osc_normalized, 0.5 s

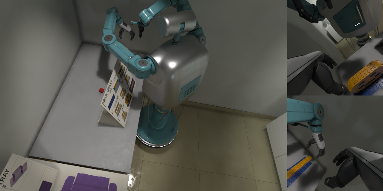R 376 27 385, 1 0 -100, 76 -65 0, 52, tips 15 13 125, 21 80 125, 4 80 125. L 527 43 237, -1 0 -100, 65 76 0, 69, tips 15 -5 124, 21 -89 126, 4 -89 125. Base. Camera -446 750 1232, 38 -41 -83, -61 -79 11

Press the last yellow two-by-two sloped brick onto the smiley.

[-0.002, -0.001, 0.001, 0.000, 0.000, 0.000, -0.10, 0.000, 0.000, 0.000, 0.000, 0.000, 0.000, 0.000, 0.000, 0.000, -0.001, -0.002, 0.040, 0.000, 0.000, 0.000, -0.47, 0.000, 0.000, 0.000, 0.000, 0.000, 0.000, 0.000, 0.000, 0.000, 0.000, 0.000, 0.000]
